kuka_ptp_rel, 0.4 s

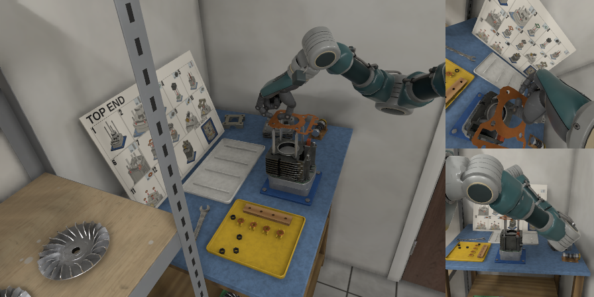R joints 31 48 -18 129 39 -101 38, 484 -223 1015, 0 -5 -100, 100 -3 0, 5, tips 18 32 107, 18 59 108, 6 44 64, -10 43 57, -22 41 52. Torso joints 720. Base. Camera 252 490 1443, 41 -72 -57, -90 -43 -10

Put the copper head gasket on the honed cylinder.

PTP_REL {A1 -1.51, A2 0.17, A3 -0.14, A4 -0.08, A5 -0.90, A6 1.40, A7 0.00}
GRIP(0.0)
